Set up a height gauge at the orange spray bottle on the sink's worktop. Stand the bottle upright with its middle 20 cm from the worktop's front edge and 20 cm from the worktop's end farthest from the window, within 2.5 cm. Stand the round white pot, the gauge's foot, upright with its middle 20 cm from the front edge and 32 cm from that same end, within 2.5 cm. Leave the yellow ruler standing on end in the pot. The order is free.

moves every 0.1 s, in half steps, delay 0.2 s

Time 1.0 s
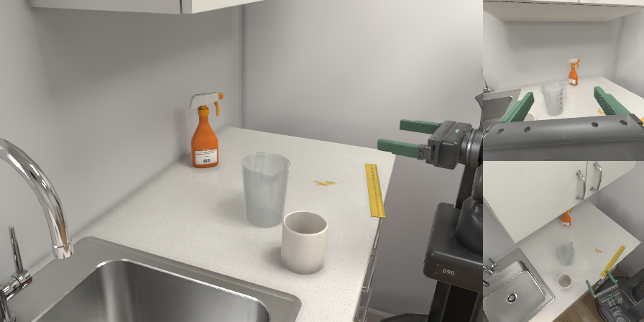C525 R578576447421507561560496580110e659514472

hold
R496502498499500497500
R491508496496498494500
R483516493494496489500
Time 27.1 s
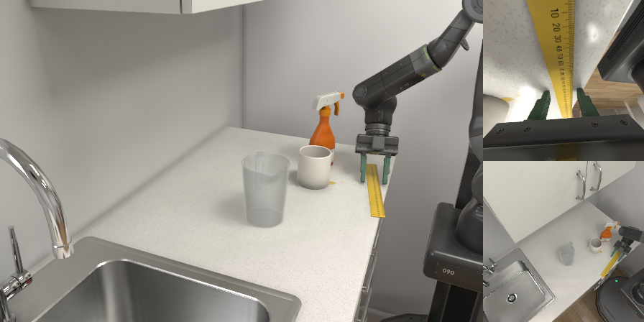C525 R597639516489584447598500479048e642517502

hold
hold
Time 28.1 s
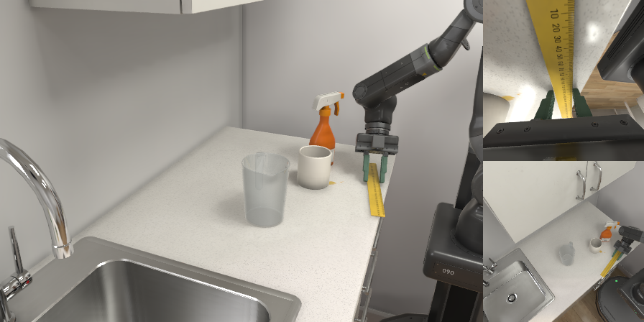C525 R597638516489584447598500480033e643517502

R489442491520492504500
R485452489528486506500
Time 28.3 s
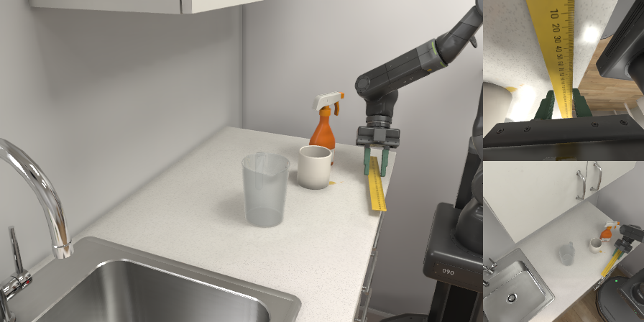C525 R597632516489586449598501481033e647516498

R481456489532484507500
R478456491533484510500
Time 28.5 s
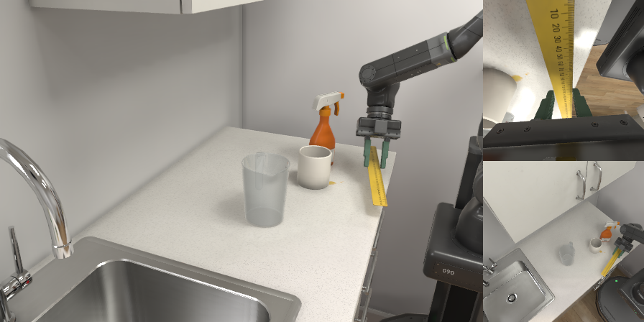C525 R595625515489591459599505486033e657514490

R475454492533486510500
R475452493534486508500
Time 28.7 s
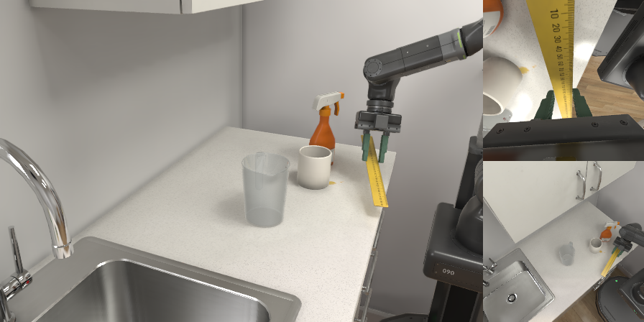C525 R593621514489594467599509492033e660514488

R473448497534484508500
R470446498534484508500
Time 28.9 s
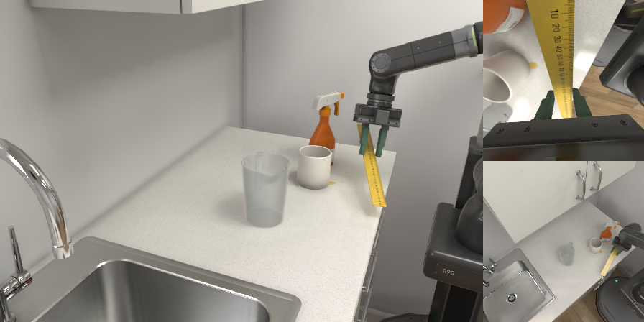C525 R590616513487597479599513498033e666513485

R468446499534486508500
R467446501533486510500
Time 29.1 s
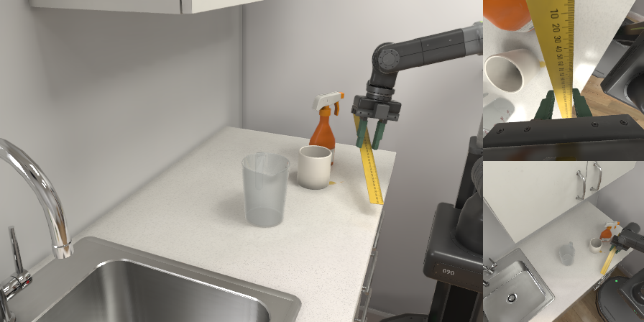C525 R586609513485599494598516508033e674514484

R464442502533484510500
R463438506534484508500
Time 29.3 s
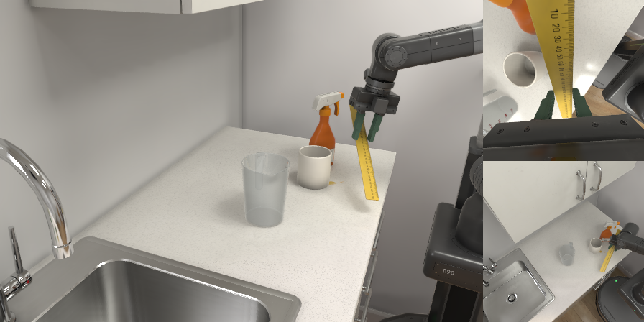C525 R583604513483598503598517514033e675514484

R460436507532484507500
R457436508532484507500
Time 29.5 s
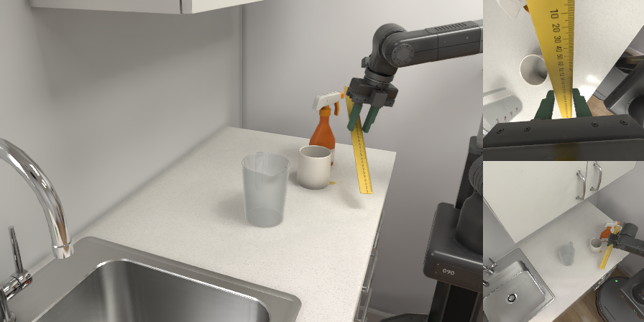C525 R579598514479597514596518522033e677514484

R457436510534486508500
R457436510534486508500
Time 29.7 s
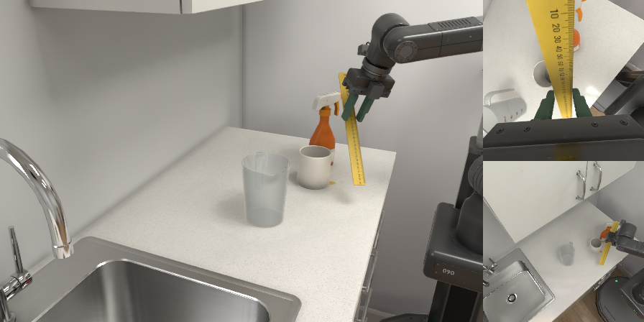C525 R575590515475594524594517530033e678514485

R458440510533484510500
R458444512533484510500
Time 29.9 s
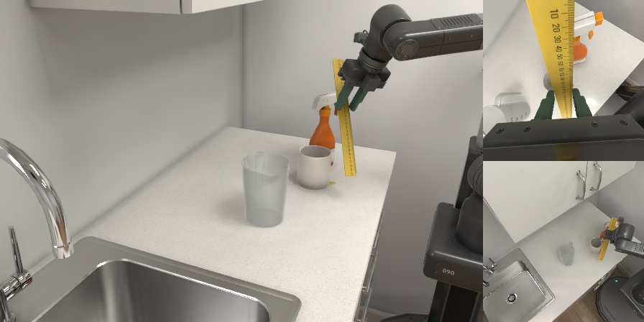C525 R569581516470588537591515539033e676514486

R460450513535484509500
R460456511535484509500
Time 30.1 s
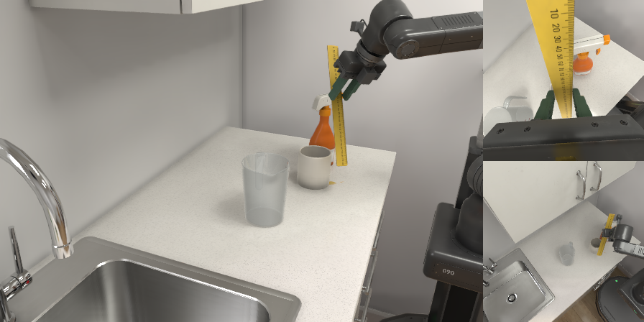C525 R564575517464582545588513546033e675514486

R465466511532486507500
R469476511529488508500
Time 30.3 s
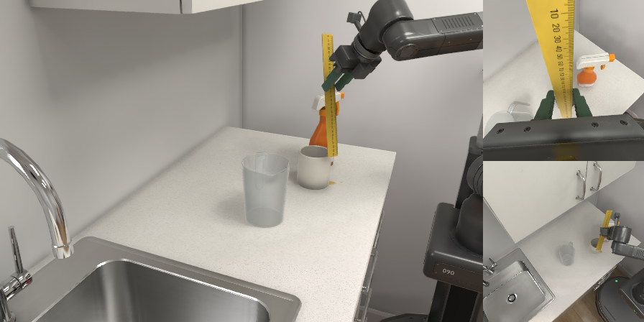C525 R561572519460576552585509551033e674514486

R476488509525488507500
R484496506520490504500
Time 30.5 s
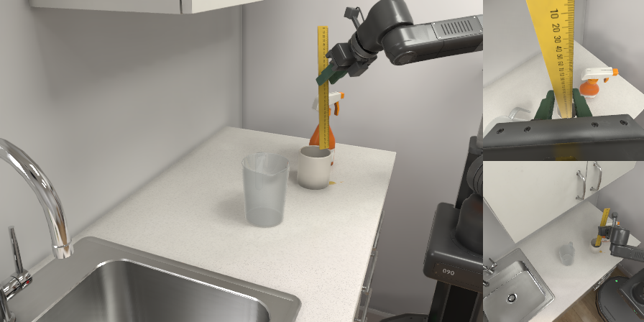C525 R556568520455566559582505557033e672514486

R489502504514492504500
R494504504509496504500
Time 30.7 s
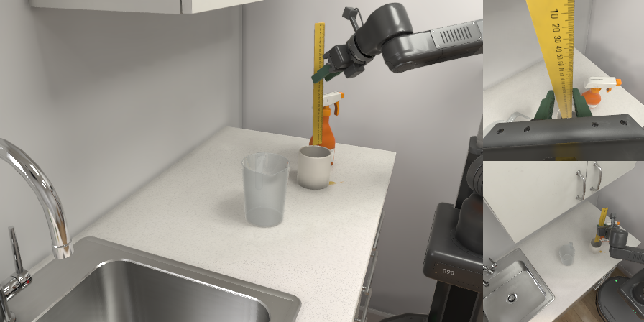C525 R554567521451561563579501561033e672514486

R497502501506498502500
hold
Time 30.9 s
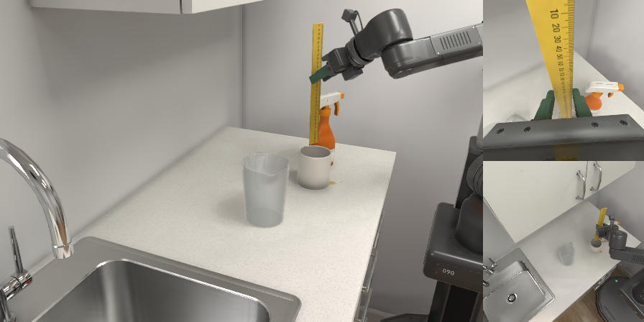C525 R553568521449558564578500562033e671514486

hold
hold
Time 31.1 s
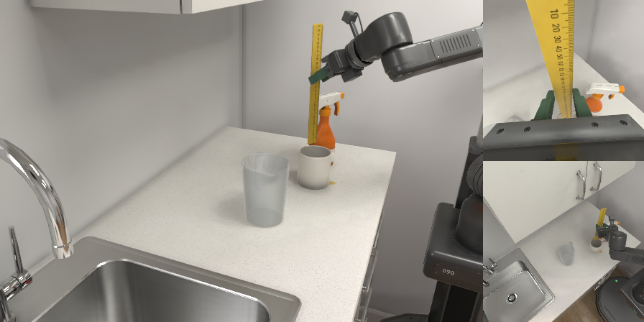C525 R553568521449557564578499563033e671514486

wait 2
R504500502
hold
R502498501
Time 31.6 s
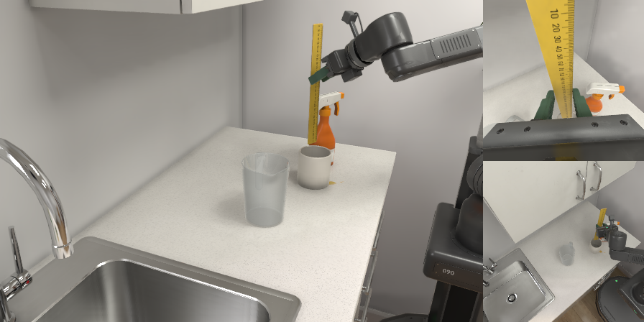C525 R553568522449557564578500563033e671514486

hold
hold
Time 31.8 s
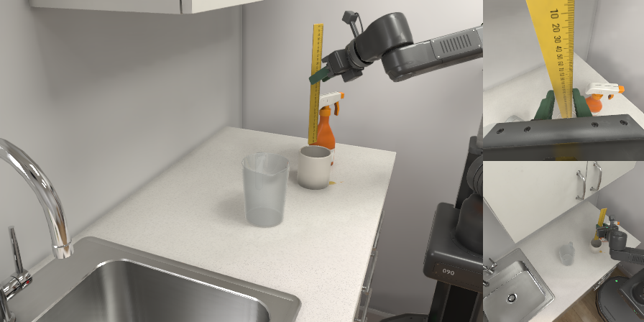C525 R553568522449557564578500563033e671514486

R500514500
R499530502
R497546503
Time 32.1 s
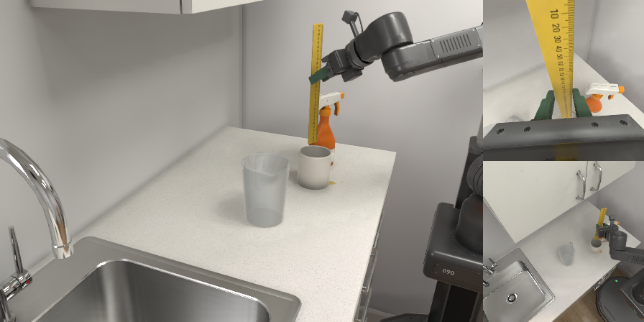C525 R553568522449557564578500563033e671514486

R496558505
R496570505
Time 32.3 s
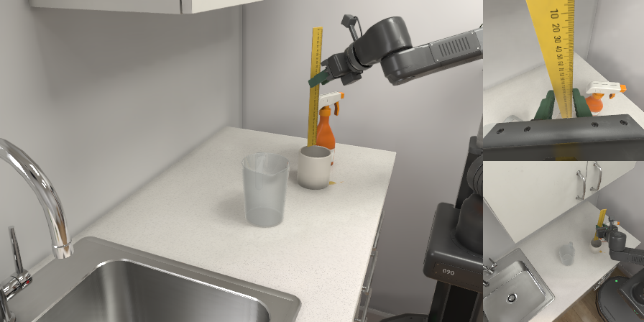C525 R553572522449557564578500563033e669514486

R498572506
R497562507
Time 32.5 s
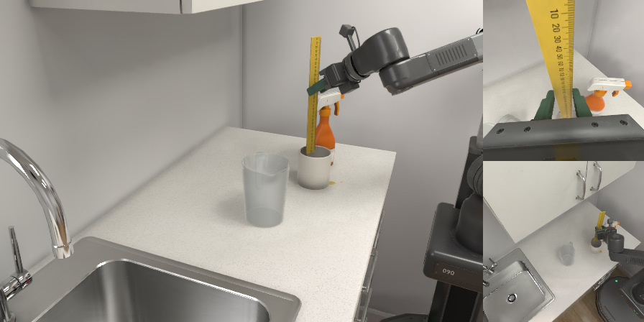C525 R552577523449557564578499563033e667513485

R494546508
R494534508
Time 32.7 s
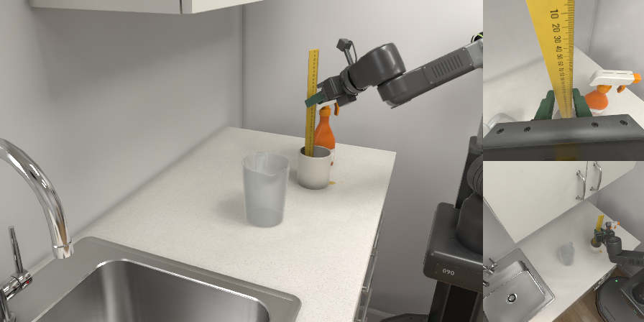C525 R552586524449557564578500563033e664513485

R495526507
R498520504
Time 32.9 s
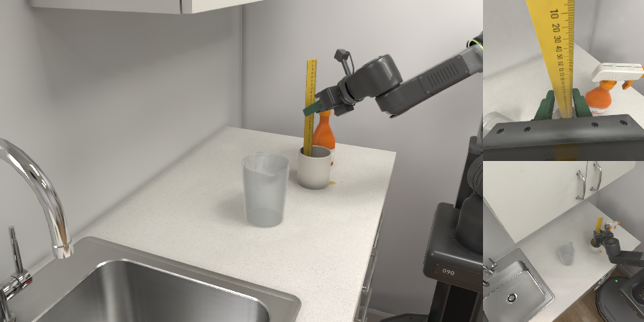C525 R551591525449557564578499563033e660514485

R499514502
R500506500
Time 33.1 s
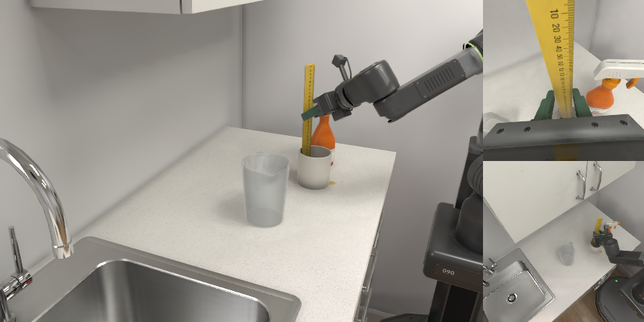C525 R550594526449557564578500563033e658514485

hold
hold
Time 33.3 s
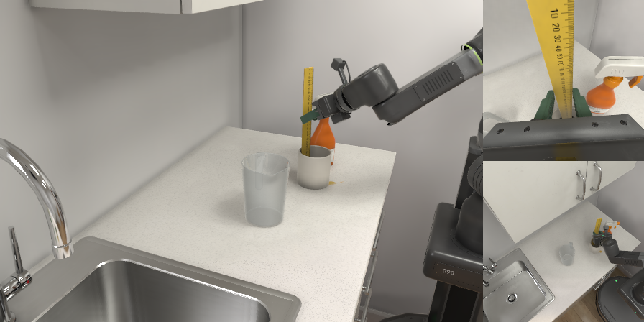C525 R550596526449557564578500563033e656514485

R501502498500500500510
R501502498500500500505
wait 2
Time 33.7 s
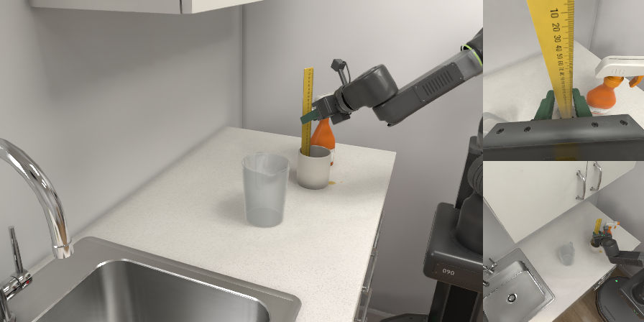C525 R550596526449557564578500563033e656514485

hold
hold
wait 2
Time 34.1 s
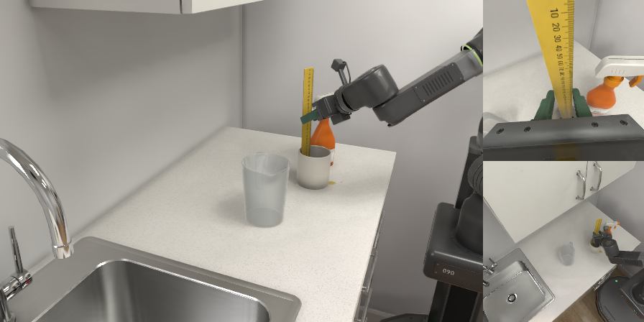C525 R550596526449557564578500563033e656514485

R506494496500500500508
R513486486
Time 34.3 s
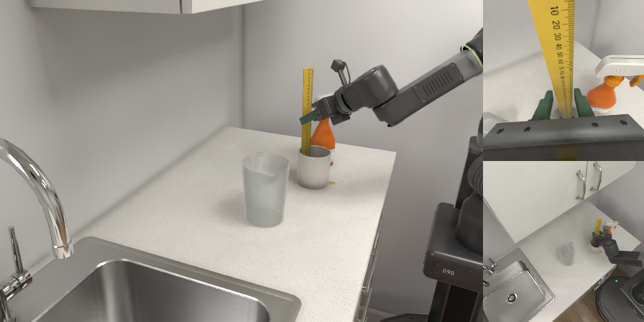C525 R550596526449557564578500563038e656514485

R522478475500500500520
R528470464
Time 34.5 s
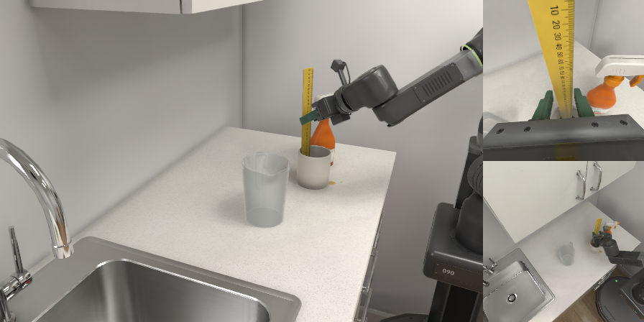C525 R550596525449557564578499563038e658514485

R535462459500500500519
R540456452
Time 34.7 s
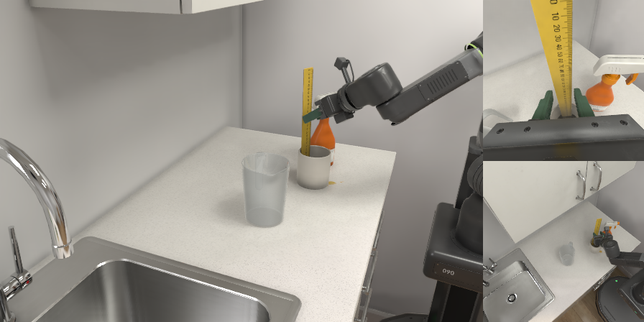C525 R552594523449557564578500563046e660514485

R538458453500502500504
R533464460
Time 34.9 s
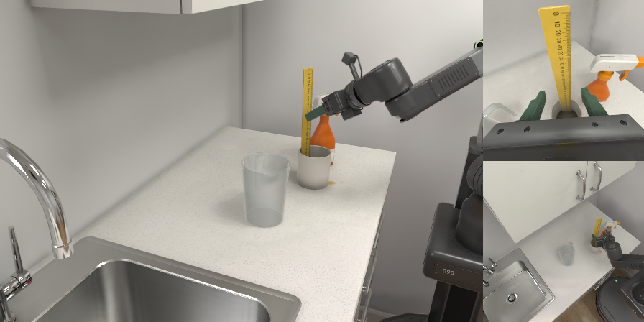C525 R557589517448557564578500563065e669514486

R524474469
R517482477
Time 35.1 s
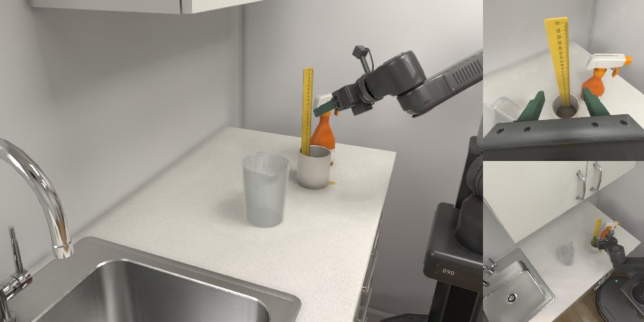C525 R560585513449557564578500563069e671514487

R510488487
hold
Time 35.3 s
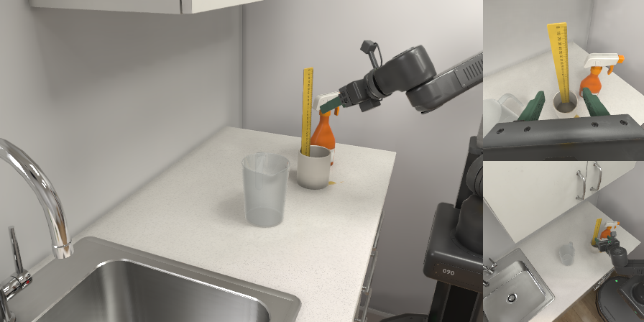C525 R563582509449557565578500562069e676514488

hold
hold
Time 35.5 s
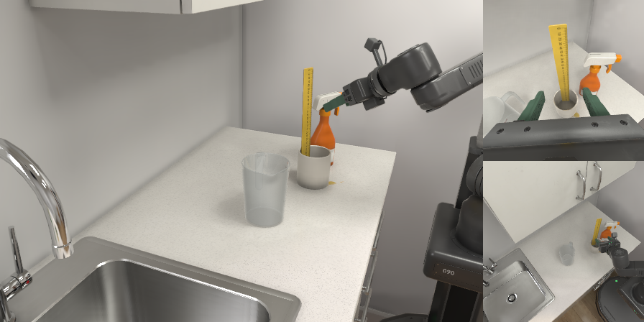C525 R564581508449557565578500562069e676514489

hold
hold
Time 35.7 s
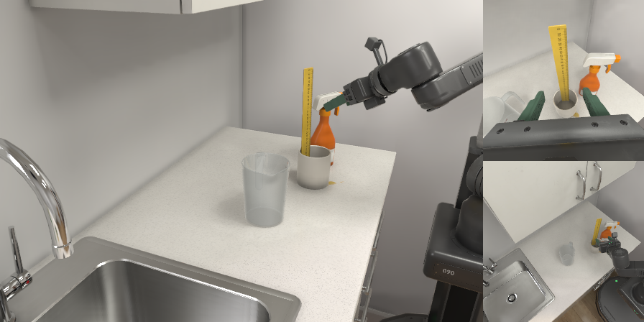C525 R564580508449557565578499562069e676514489

hold
hold
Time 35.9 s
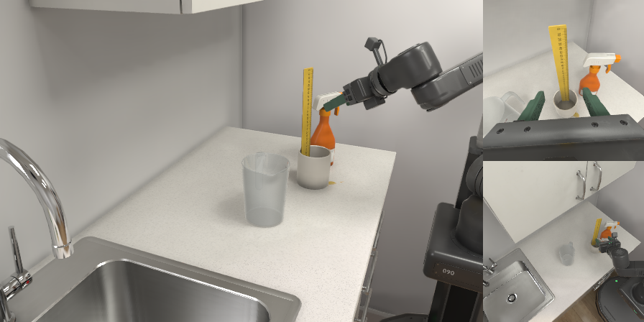C525 R564581508449557565578499562069e676514489

hold
hold
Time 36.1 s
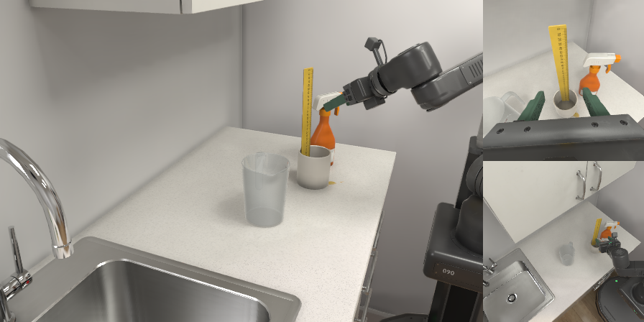C525 R564581508449557565578499562069e676514489

hold
hold
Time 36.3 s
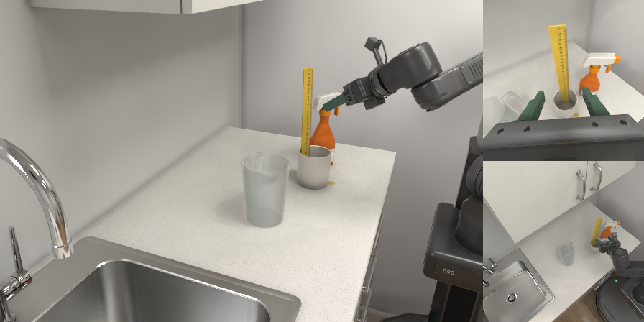C525 R564581508449557565578499562069e676514489

done
